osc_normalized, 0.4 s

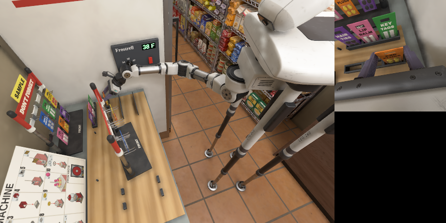R 986 -92 975, 71 29 -64, 38 -92 0, 60. Base. Camera 529 583 1683, 5 -62 -78, -100 -6 -1

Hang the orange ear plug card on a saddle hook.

[0.006, 0.001, -0.006, -0.012, 0.000, -0.011, -0.03, 0.000, 0.000, 0.000]
